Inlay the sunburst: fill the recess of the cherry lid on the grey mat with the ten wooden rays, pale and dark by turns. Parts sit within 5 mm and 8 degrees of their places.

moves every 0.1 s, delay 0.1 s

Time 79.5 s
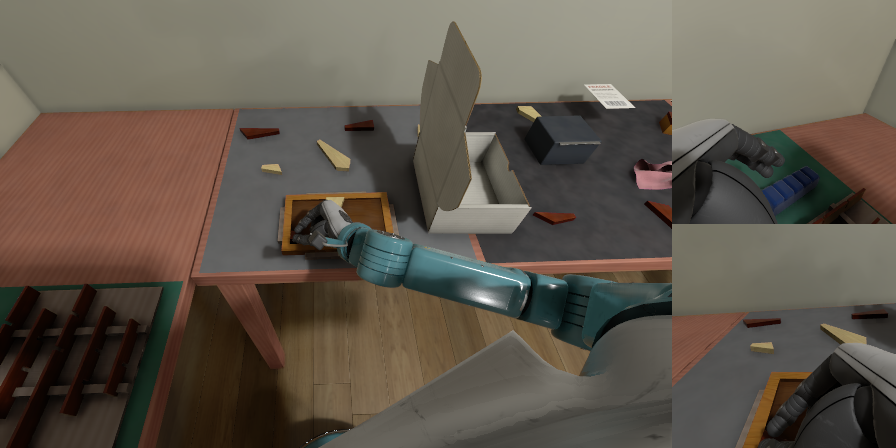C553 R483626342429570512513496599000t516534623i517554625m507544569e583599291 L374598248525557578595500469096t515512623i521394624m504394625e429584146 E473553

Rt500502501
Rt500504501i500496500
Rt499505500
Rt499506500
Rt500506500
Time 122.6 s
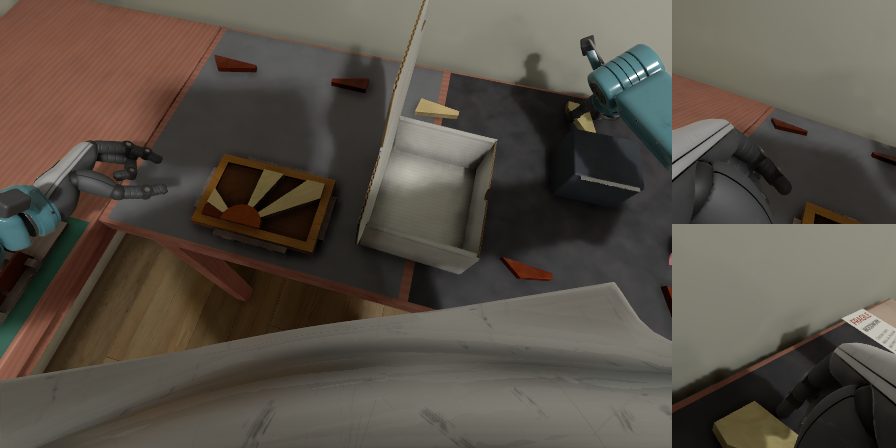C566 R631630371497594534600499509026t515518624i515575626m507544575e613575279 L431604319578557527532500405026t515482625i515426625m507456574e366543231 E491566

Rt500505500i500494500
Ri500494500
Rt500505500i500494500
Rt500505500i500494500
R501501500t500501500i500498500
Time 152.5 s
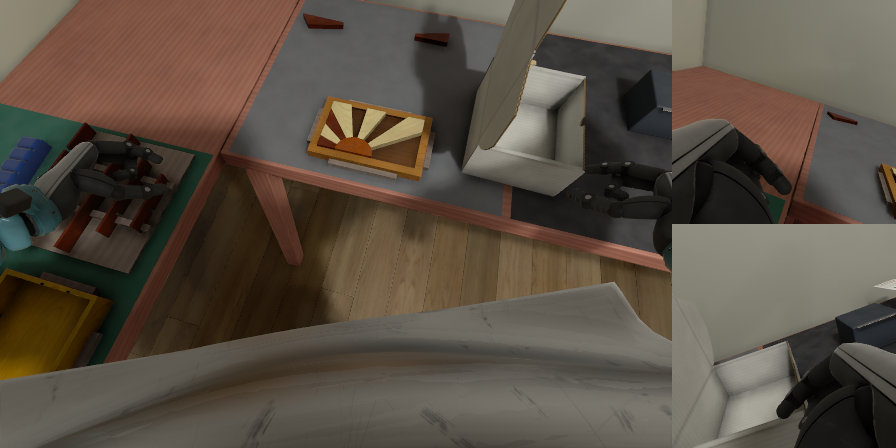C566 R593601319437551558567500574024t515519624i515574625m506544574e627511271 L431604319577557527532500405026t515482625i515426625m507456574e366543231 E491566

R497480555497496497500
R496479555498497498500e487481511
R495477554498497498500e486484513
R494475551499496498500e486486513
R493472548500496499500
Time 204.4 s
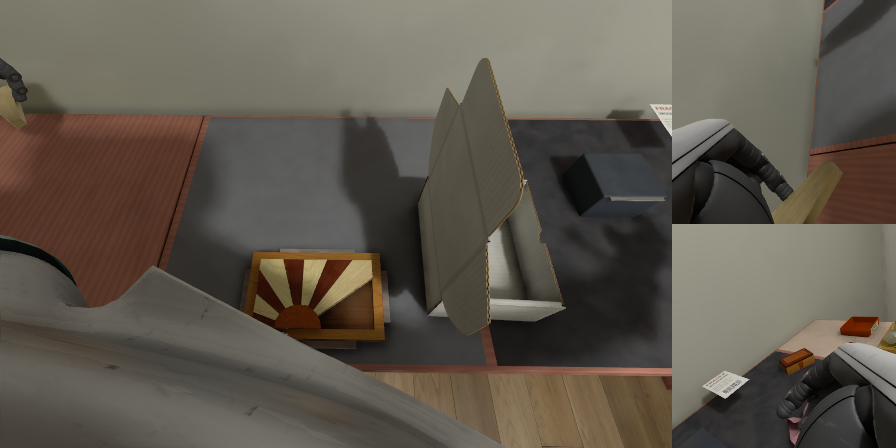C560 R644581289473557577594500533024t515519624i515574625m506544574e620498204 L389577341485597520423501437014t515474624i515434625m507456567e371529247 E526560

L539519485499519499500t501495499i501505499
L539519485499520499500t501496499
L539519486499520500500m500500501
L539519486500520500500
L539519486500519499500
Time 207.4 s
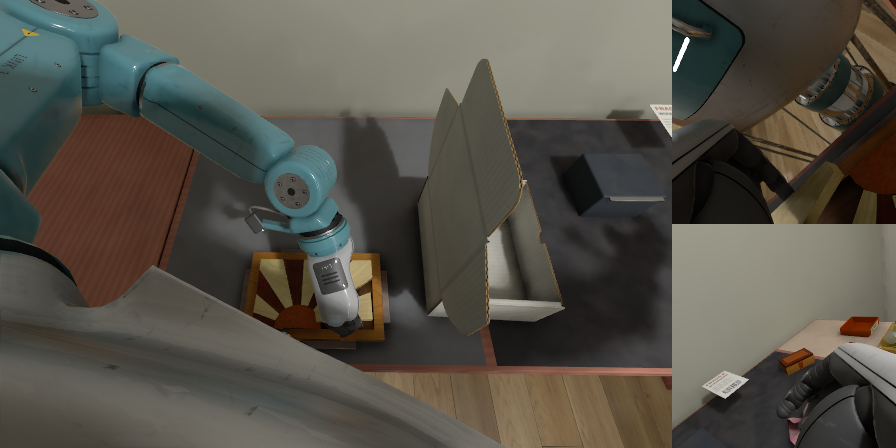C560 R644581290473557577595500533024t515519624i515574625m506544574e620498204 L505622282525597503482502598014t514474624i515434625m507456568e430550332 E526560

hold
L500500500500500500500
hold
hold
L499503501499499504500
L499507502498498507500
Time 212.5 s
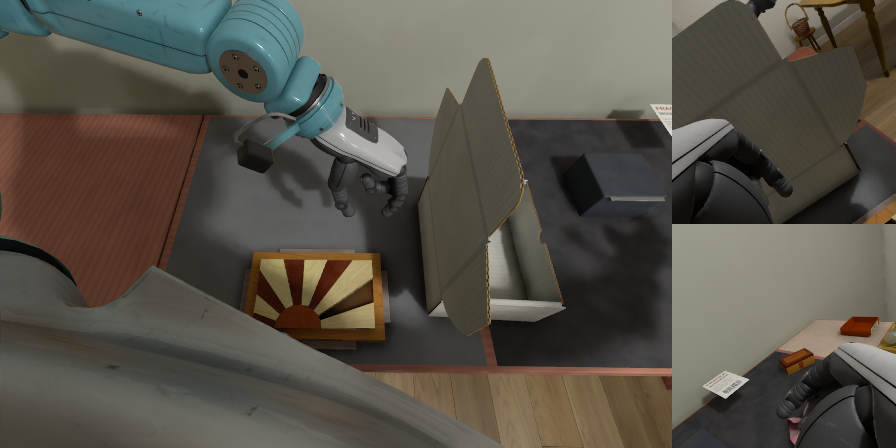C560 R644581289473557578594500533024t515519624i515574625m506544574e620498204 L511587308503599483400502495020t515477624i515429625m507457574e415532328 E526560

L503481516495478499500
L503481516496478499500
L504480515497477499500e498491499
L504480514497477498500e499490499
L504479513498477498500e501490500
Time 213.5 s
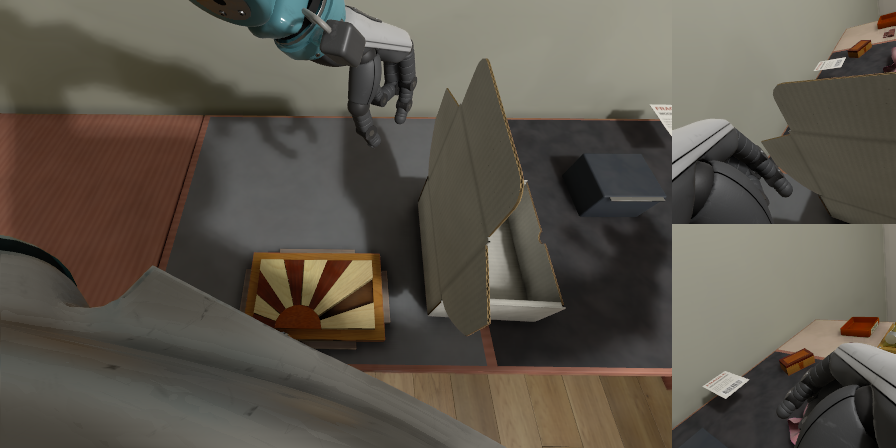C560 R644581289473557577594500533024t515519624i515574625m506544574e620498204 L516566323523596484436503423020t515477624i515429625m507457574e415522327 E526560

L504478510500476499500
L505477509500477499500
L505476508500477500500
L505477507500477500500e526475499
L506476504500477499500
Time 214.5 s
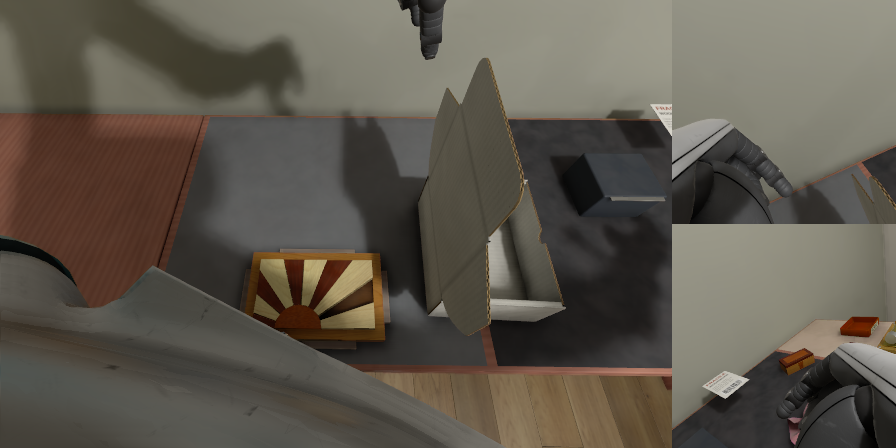C560 R644581289473557577595500533024t515519624i515574625m506544574e620498204 L521541328531595507515502401020t515477624i515429625m507457574e441501327 E526560

L506483481501477498500e529460472
L505487479501477498500e527462468
L503490480501480498500e523468469
L503493483501484498500e518476473
L502496490501491499500e510487484
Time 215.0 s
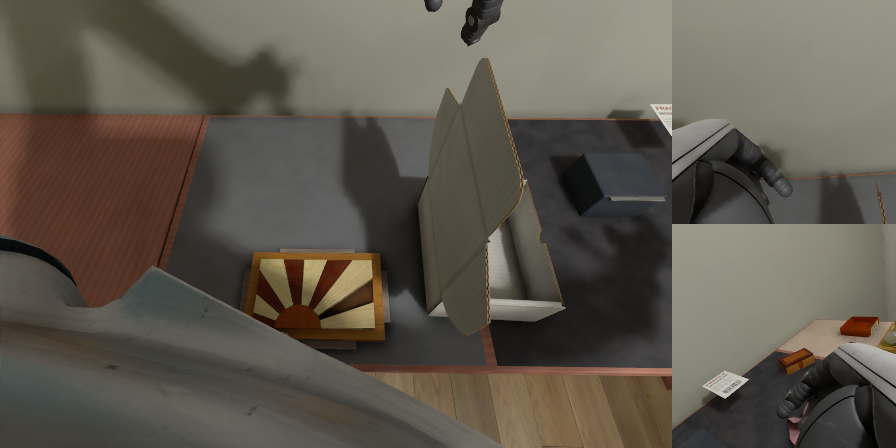C560 R644581289473557577594500533024t515519624i515574625m506544574e620498204 L524534318529593522554503416020t515477624i515429625m507457574e457480310 E526560

Le504495494
hold
hold
L500501500
hold
hold
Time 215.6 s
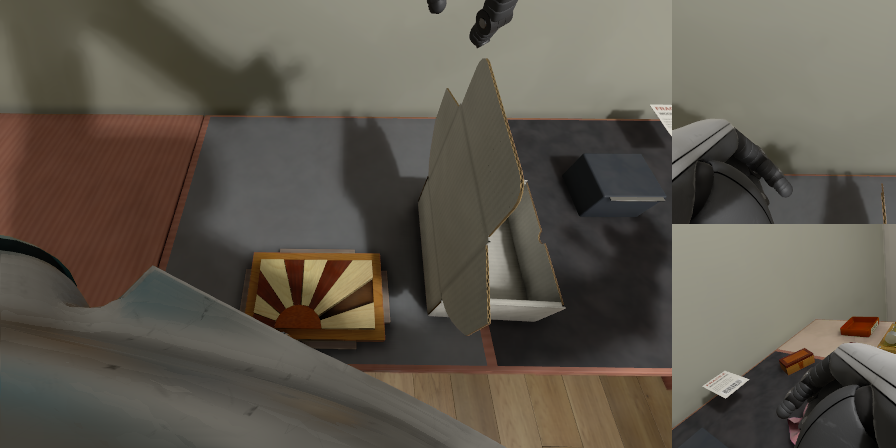C560 R644581289473557577594500533024t515519624i515574625m506544574e620498204 L524534317528593523556503417020t515477624i515429625m507457574e458479309 E526560

B500497500
B500493501
B500488502
B501483502
B501478503
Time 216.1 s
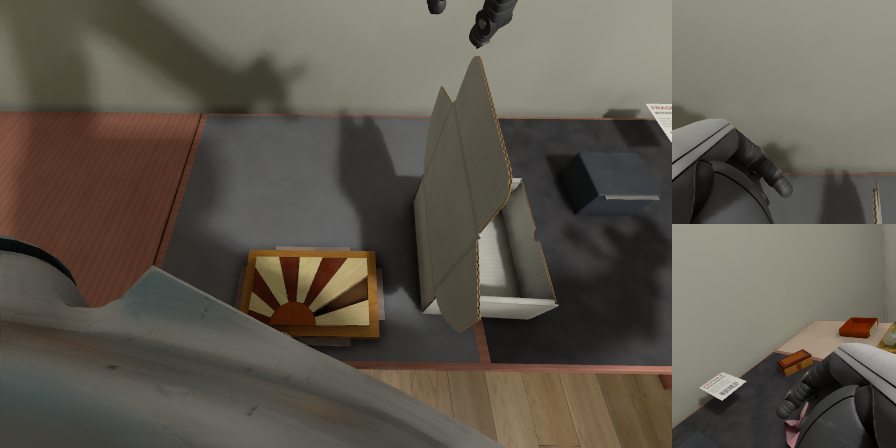C560 R645581289473557577595500533024t515519624i515574625m506544574e620498204 L524534317529593523556503417020t515477624i515429625m507457574e458479309 E526560

B501473504
B501469504
B501465505
B502460505
B502456506
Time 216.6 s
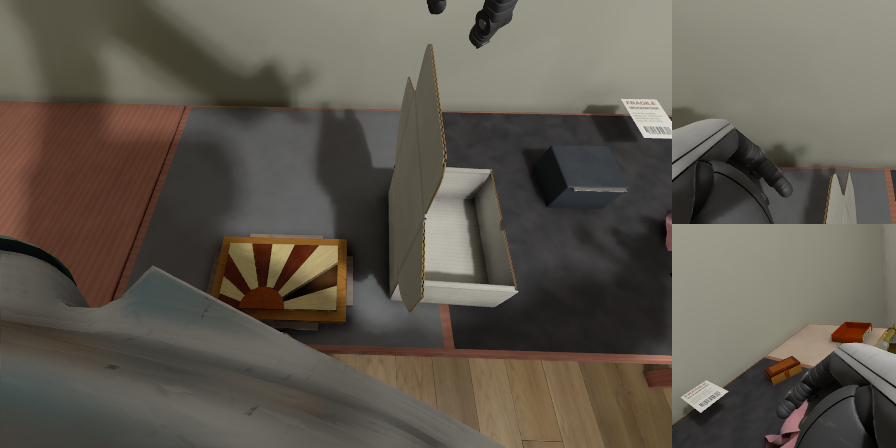C560 R645581289473557577595500533024t515519624i515574625m506544574e619498205 L524534317529593523556503417020t515477624i515429625m507457574e457479310 E526560

B502452507
B502448507
B502445507
B502442508
B502439509
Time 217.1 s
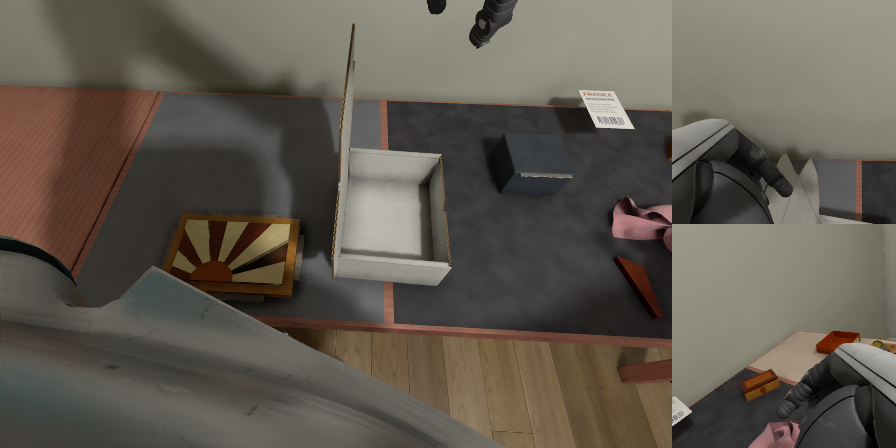C560 R644581289473557577595500533024t515519624i515574625m506544574e618498205 L524534317529593523556503417020t515477624i515429625m507457574e456479310 E526560

B502436509
B503433509
B503431509
B503430509
B503429509
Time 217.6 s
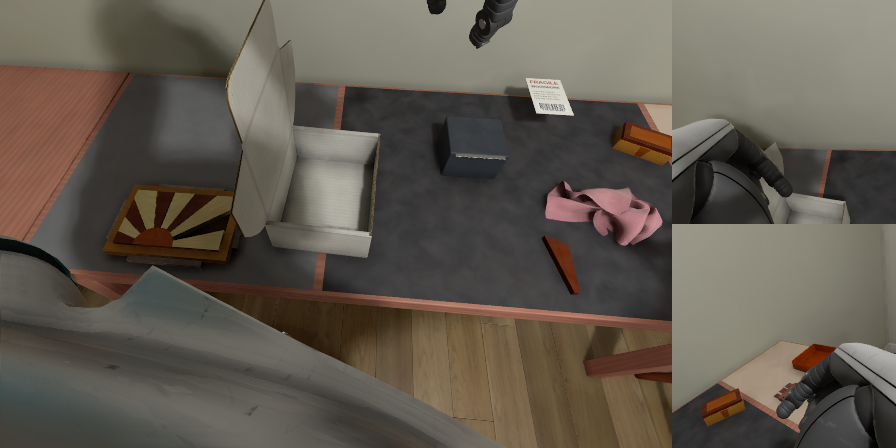C560 R644581289473557577594500533024t515519624i515574625m506544574e620498204 L524534317528593523556503417020t515477624i515429625m507457574e458479309 E526560

B503427510
B503426510
B503426510
B503426510
B503426510
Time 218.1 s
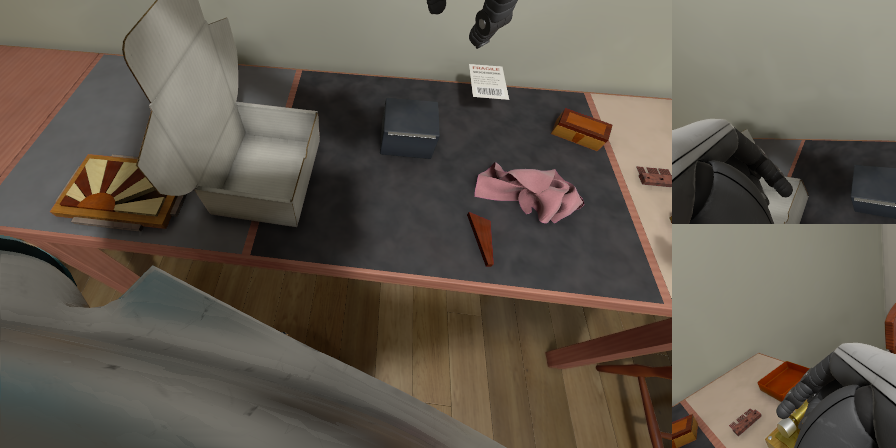C560 R644581289473557577594500533024t515519624i515574625m506544574e617498205 L524534317528593523556503417020t515477624i515429625m507457574e455479310 E526560

B503426510
B503427510
B503428510
B503430510
B503432509
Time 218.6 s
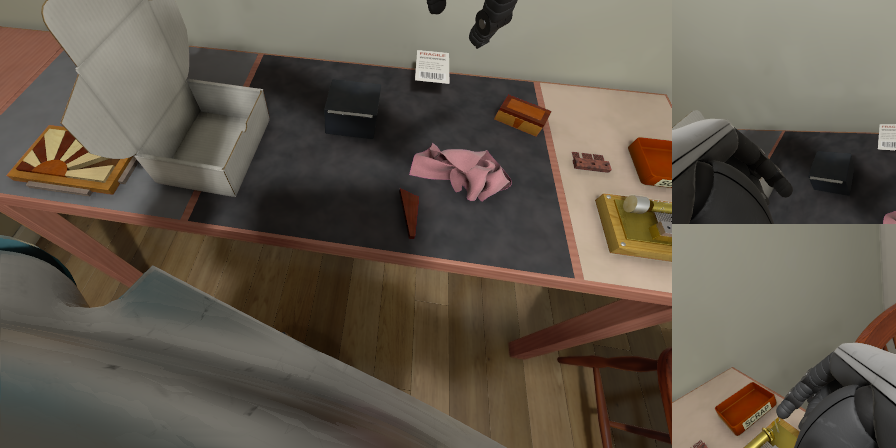C560 R644581289473557577594500533024t515519624i515574625m506544574e617498205 L524534317528593523556503417020t515477624i515429625m507457574e455479310 E526560

B503434509
B502436509
B502439508
B502442508
B502445508
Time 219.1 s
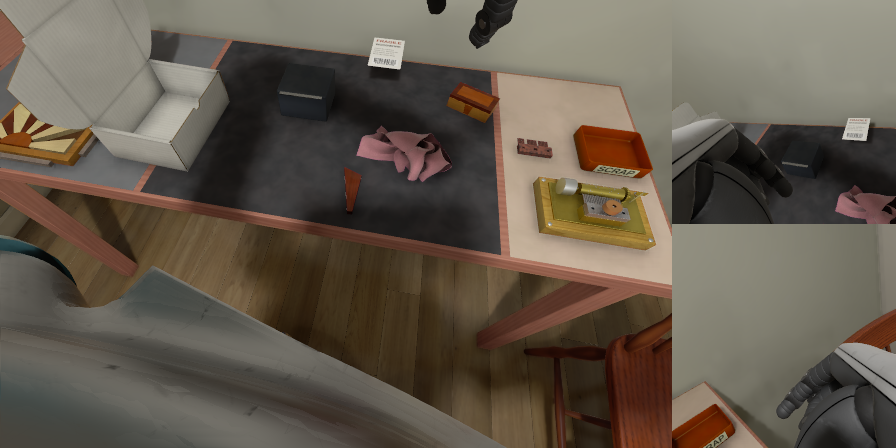C560 R644581290473557577594500533024t515519624i515574625m506544574e617498205 L524534317528593523556503417020t515477624i515429625m507457574e455479310 E526560

B502448507
B502452506
B502456506
B502460505
B501465505
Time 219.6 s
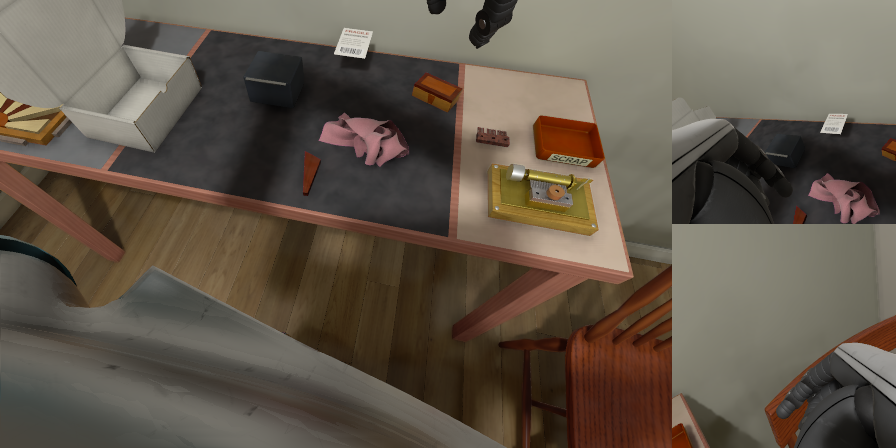C560 R644581290473557577594500533024t515519624i515574625m506544574e618498205 L524534317528593523556503417020t515477624i515429625m507457574e456479310 E526560

B501470504
B501474504
B501478503
B500483502
B500488501
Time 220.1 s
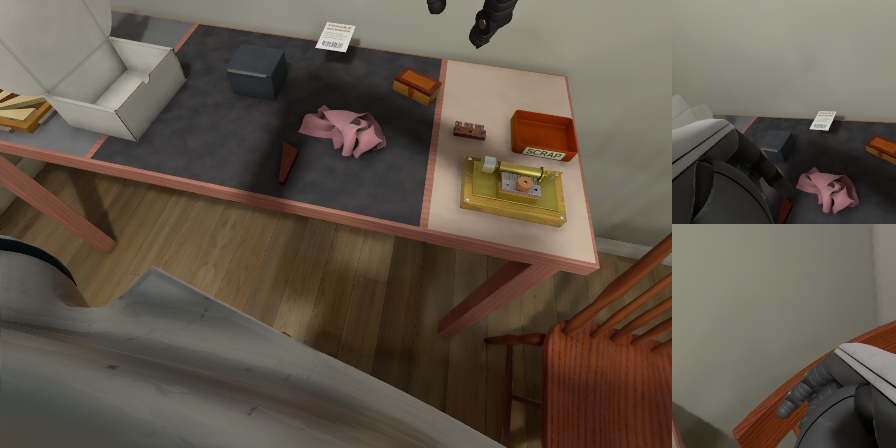C560 R644581289473557577594500533024t515519624i515574625m506544574e619498204 L524534317528593523556503417020t515477624i515429625m507457574e457479309 E526560

B500493501
hold
hold
hold
hold
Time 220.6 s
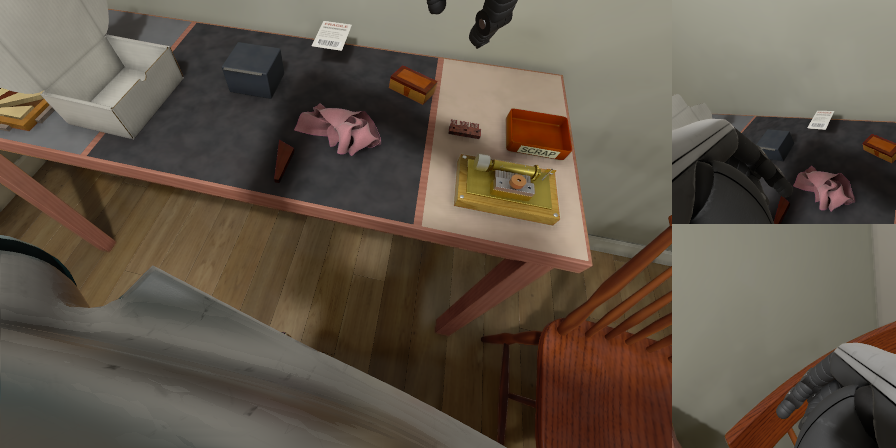C560 R644581289473557577594500533024t515519624i515574625m506544574e621498204 L524534317528593523556503417020t515477624i515429625m507457574e458479309 E526560

hold
L494501512501499499500t501501500i500499500e490495497
L487502524501497498500e481496499
L479507536503494496500e475503507
L476514543504492494500e474511515
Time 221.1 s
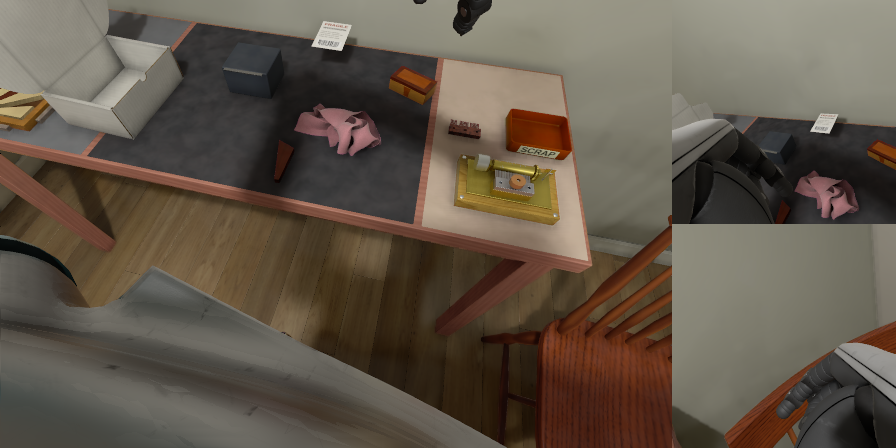C560 R644581290473557578594500533024t515519624i515574625m506544574e621498204 L521534323530592525558503419021t515478624i515428625m507456574e454477308 E526560

L475522546506490492500e475515517
L476529543507490492500e479520519
L477535539507490492500e484526522
L480538536507491493500e485542532
L483536530507492494500e486565540
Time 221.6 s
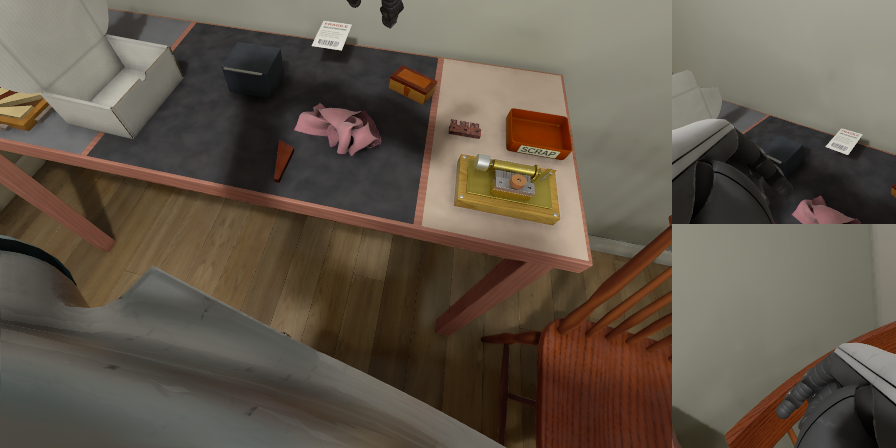C560 R644581289473557577594500533024t515519624i515574625m506544574e620498204 L509548346536584540572502430021t515478624i515428625m507456574e443487318 E526560

L486533524506492495500e487575537
L487532522506492495500e489570526
L487538523507492495500e488569517
L486545525508491495500e489568510
L485550526507490495500e490565503
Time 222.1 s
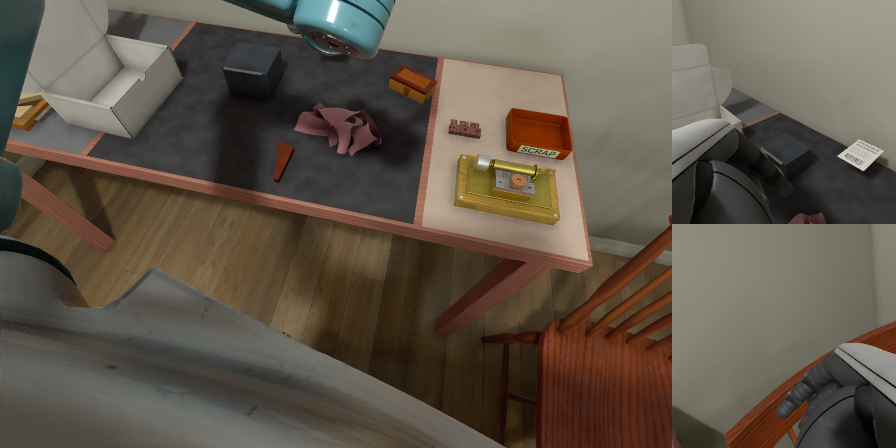C560 R644581289473557577594500533024t515519624i515574625m506544574e620498204 L501567360537576554581502442021t515478624i515428625m507456574e436521333 E526560

L485552525506490496500e490560498
L485552523506490497500e492556493
L485552521505490497500e494552490
L485552520504490497500e495549487
L483552518504491498500e496548484
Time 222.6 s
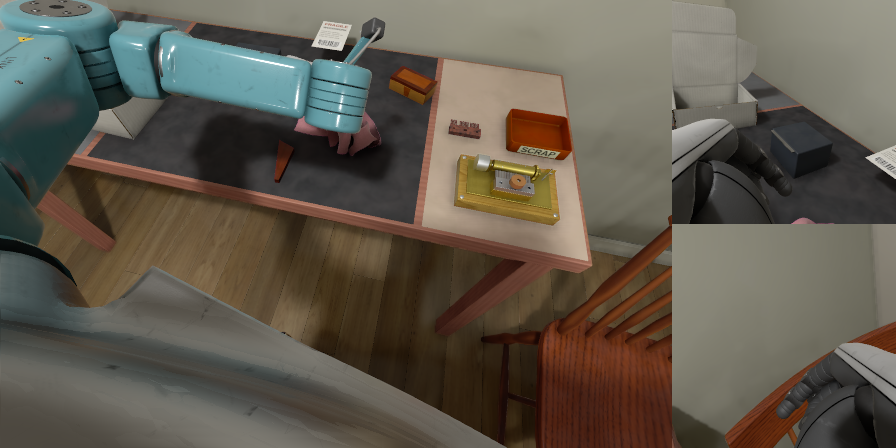C560 R644581289473557577595500533024t515519624i515574625m506544574e621498204 L493593373530568567591501458021t515478624i515428625m507456574e432552332 E526560

L480552512504491499500e496547479
L477550504503490499500e494546475
L473537486503490498500e489543471
L472523469503491498500e483538469
L477512463503492499500e485536466
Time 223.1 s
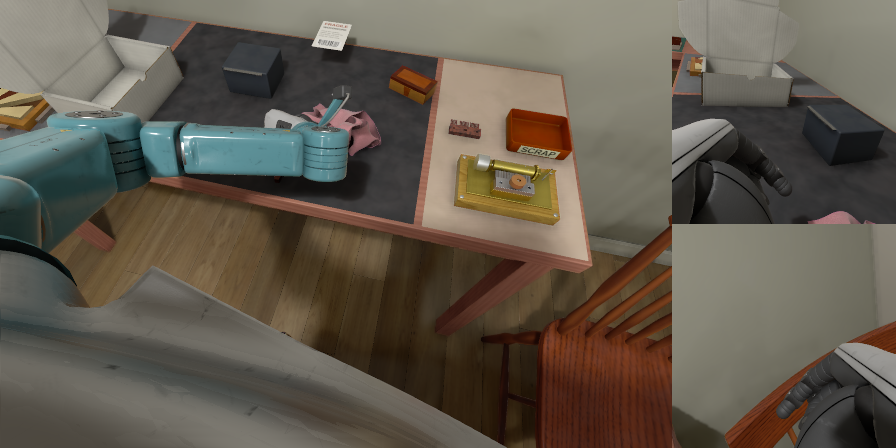C560 R644581289473557577594500533024t515519624i515574625m506544574e621498204 L480616373519563575597501474021t515478624i515428625m507456574e428576320 E526560

L484507465503493499500e493545453
L486505468503493500500e498548443
L486512473502494500500e500538447
L490519481502497500500e500525460
L495516490e501513477
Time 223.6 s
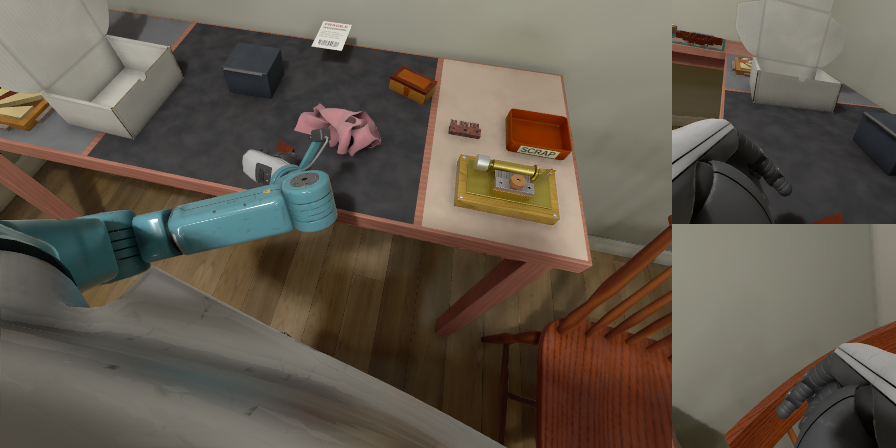C560 R644581290473557578594500533024t515519624i515574625m506544574e621498204 L471621357511560580599500486021t515478624i515428625m507456574e424597297 E526560

hold
L501501500
hold
L501501500500499500500
L500500500
L500500500500500500500
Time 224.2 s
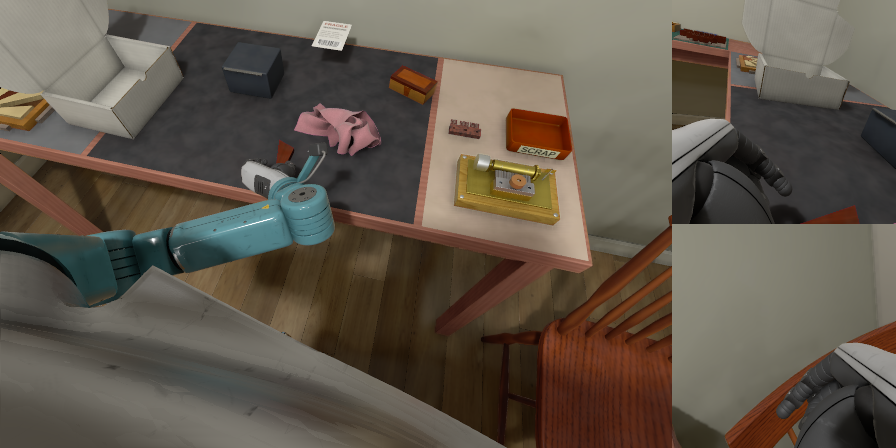C560 R644581289473557577594500533024t515519624i515574625m506544574e621498204 L471624356510559580599501487021t515478624i515428625m507456574e424600290 E526560

L500502504
L501506511e505503497
L502510518e510506494
L503513520e513507493
L502514518e513506494
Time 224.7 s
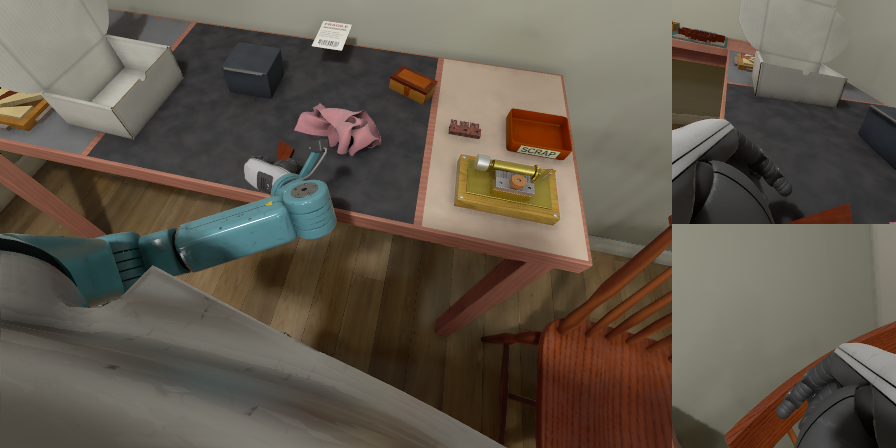C560 R644581289473557577595500533024t515519624i515574625m506544574e621498204 L471627360511559580599501487021t515478624i515428625m507456574e426601290 E526560

L502513514e512506493
L501511510e511506492
L501508506e508504493
L500505503e505503495
L500502501
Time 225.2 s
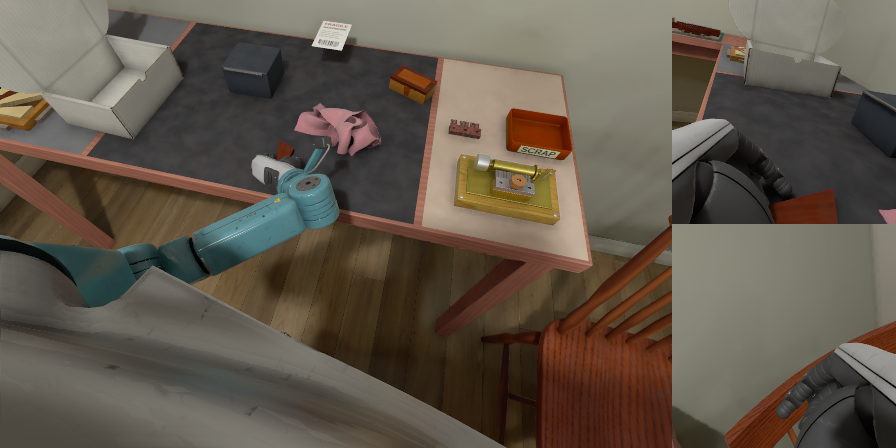C560 R644581289473557577594500533024t515519624i515574625m506544574e621498204 L472633367510559580599501487021t515478624i515428625m507456574e432604286 E526560

hold
Lt499501500
Lt499496500i500504500
Le502501497
Li500504500
Lt500496500i500504500
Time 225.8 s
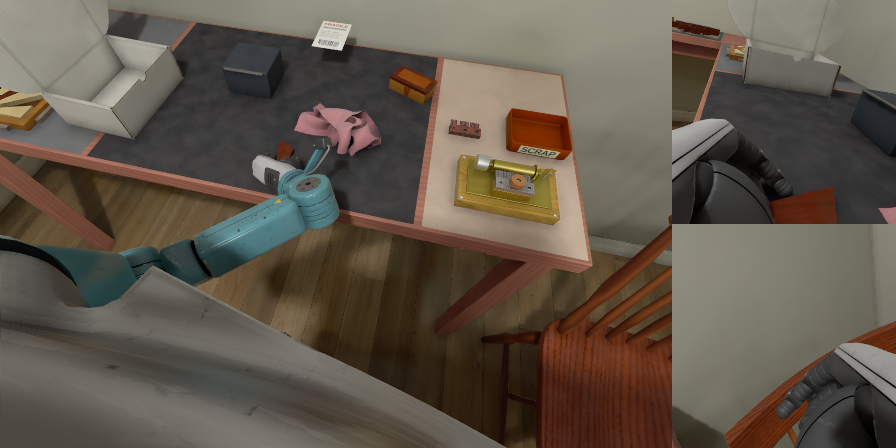C560 R644581289473557577594500533024t515519624i515574625m506544574e621498204 L472633367511559580599500486017t516475624i515431625m507456574e433605285 E526560

Li500504500
Lt499497500i499504500
Lt499499500i500501500
Lt500496499i501504499m500500498
Lm500500497
Li500504499m500500497
Lt499496499m500500497
Lm500500497
L500499500e502501497
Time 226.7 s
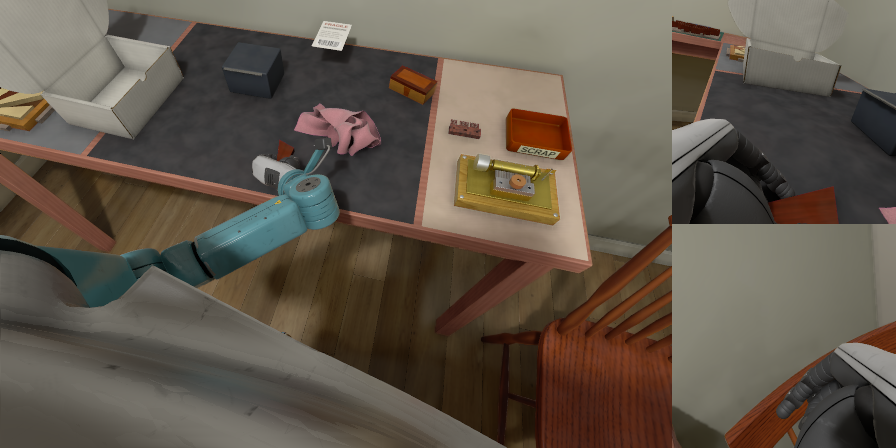C560 R644581289473557577594500533024t515519624i515574625m506544574e621498204 L472633367511559580599501486013t516473624i515434625m507456570e433605285 E526560

L500496500e503502495
L500492500e504503494
L500488500e506504492
L499482501500503500500e500503492
L498476501500508500500e487499496
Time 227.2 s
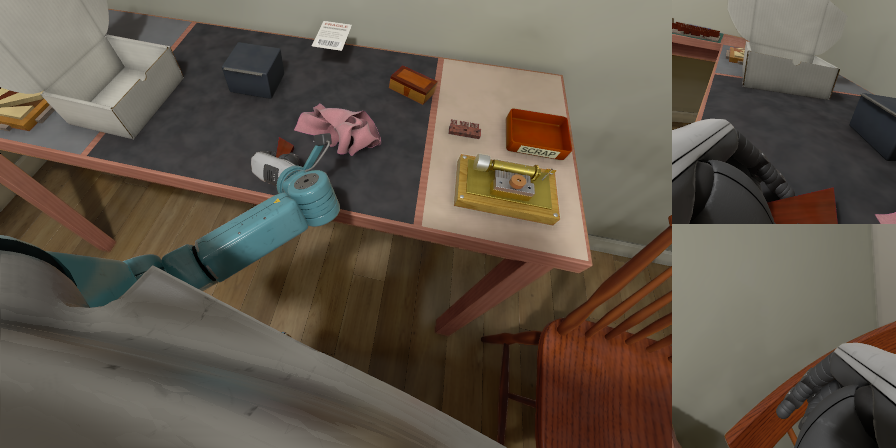C560 R644581289473557577594500533024t515519624i515574625m506544574e621498204 L472629367511559580599500486012t515473624i515434625m507456568e435606281 E526560

L495469502501513500500e473494501
L492465503500517500500e464489504
L490463504500518500500e460485506
L490462505500519500500e459482508
L490461506500519500500e459478509
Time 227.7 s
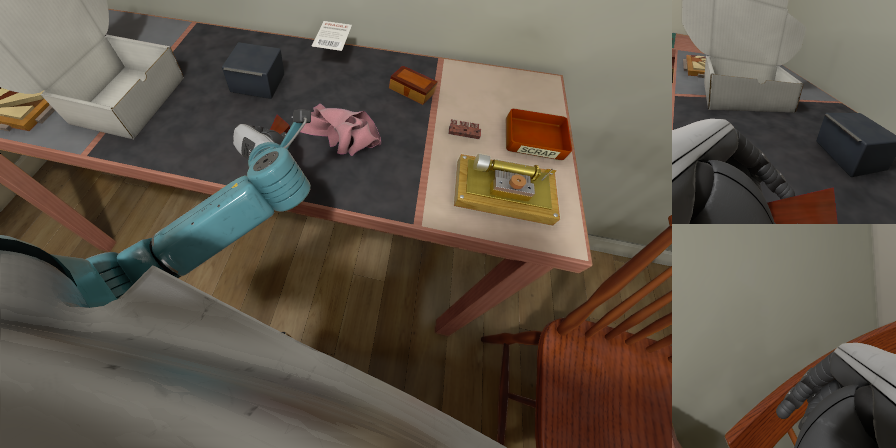C560 R644581290473557577594500533024t515519624i515574625m506544574e621499204 L469612368532559574592500461012t515473624i515434625m507456568e417600283 E526560

L489461506500519500500e459474509
L489461506501518500500e458469509
L488462506500518500500t501496499
L488462506500519500500
L488463506500519500500
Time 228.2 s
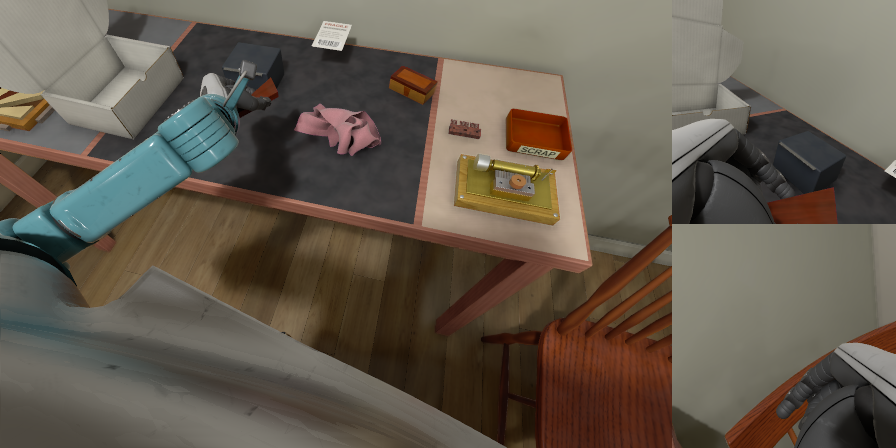C560 R644581289473557577594500533024t515519624i515574625m506544574e621498204 L465594371552559562576501435012t515473624i515434625m507456568e400588287 E526560

L488463506500519500500
L488462507500519500500
L489462507500519500500
L489462507500518500500
L488462507500518500500
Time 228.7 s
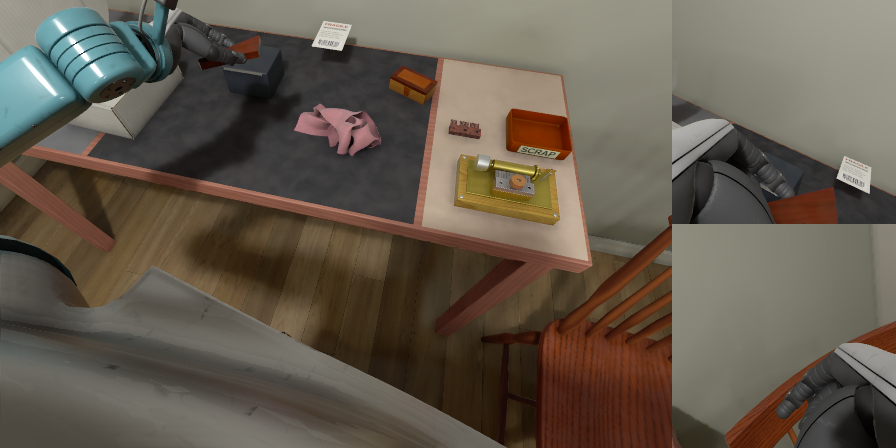C560 R644581289473557578594500533024t515519624i515574625m506544574e621499204 L459575373570559540549501413012t515473624i515434625m507456568e383565288 E526560

L488462508500518499500
L488462508500519499500
L488462508500519500500
L489462508500519500500
L490463507500519500500
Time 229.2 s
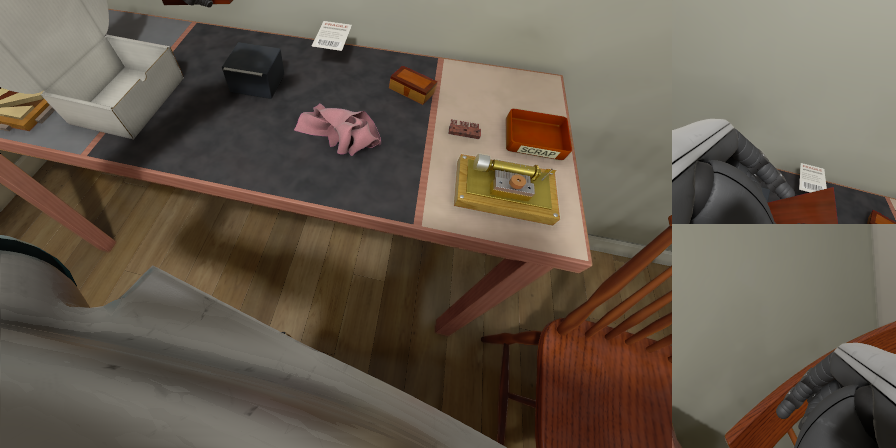C560 R644581289473557578594500533024t515519624i515574625m506544574e621498204 L453555376579559515518501402012t515473624i515434625m507456568e379552289 E526560

L491466506500517500500
L492472505500514500500
L495481503500509499500
L498491501
L500498500500501500500
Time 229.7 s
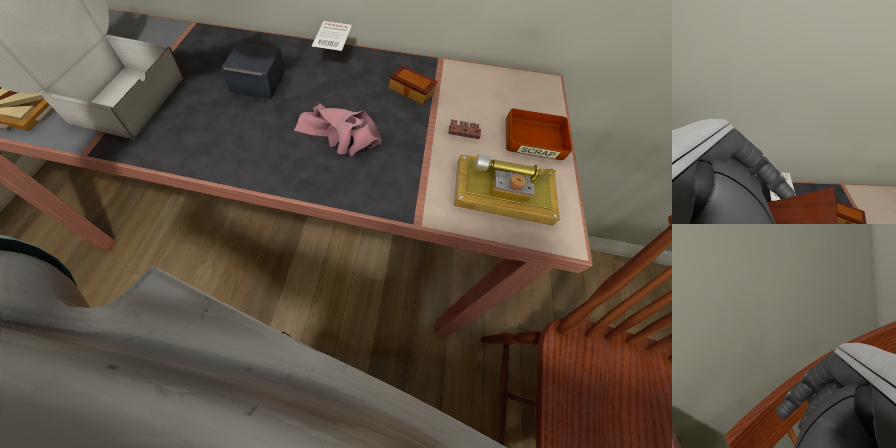C560 R644581289473557578594500533024t515519624i515574625m506544574e621498204 L449539379581559493491501400012t515473624i515434625m507456568e380539296 E526560

hold
hold
hold
hold
B499504500
B498510500
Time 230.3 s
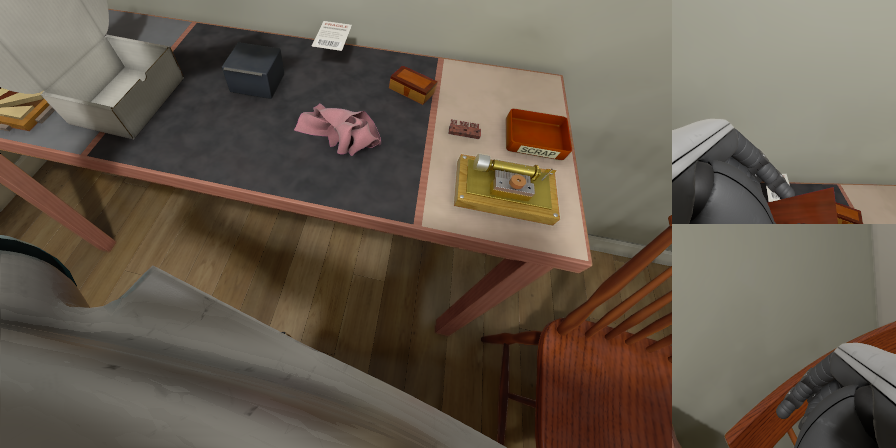C560 R644581289473557577594500533024t515519624i515574625m506544574e620498204 L449538379581559493490501400012t515473624i515434625m507456568e379539296 E526560

B497518500
B496525500
B494532500
B493539501
B492545501
